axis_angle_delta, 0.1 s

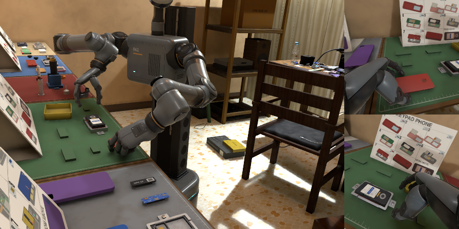R 546 53 65, 13 31 -94, 88 -47 -3, 38, tips 17 9 123, 27 83 125, 6 44 75, -13 40 67. L 670 351 13, -27 -51 -82, -93 35 8, 35, tips 17 -11 124, 27 -82 125, 6 -44 74, -13 -40 66. Base. Camera 1321 948 450, -79 -51 -34, -56 82 6

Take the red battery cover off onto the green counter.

right position: 0.0 0.0 0.0; thumb: 0.0 -0.1 0.0; index: 0.0 0.0 0.0; middle: 0.0 0.0 0.0; ring: 0.0 0.0 0.0
left position: 0.0 0.0 -0.1; rotation: 0.52 0.85 0.05 0.1; gripper: 3.6; thumb: 0.0 0.0 0.0; index: 0.1 -0.1 0.0; middle: 0.0 0.0 0.0; ring: 0.0 0.0 0.0
base: 0.0 0.0 0.0
